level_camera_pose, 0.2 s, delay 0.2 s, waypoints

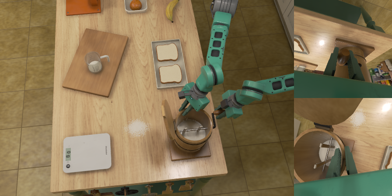R 131 1228 513, -41 87 -28, -57 0 82, 13. L 296 1298 534, -41 91 -4, 10 0 -100, 26. Base. Camera 1402, -1 90 43, 100 2 0
R533807378459587472443500582013 L574825384459591496510500400026 B500500500

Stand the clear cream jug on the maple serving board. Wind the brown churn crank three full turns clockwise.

R533807378460587471442500581007 L576842371460591496510500400016
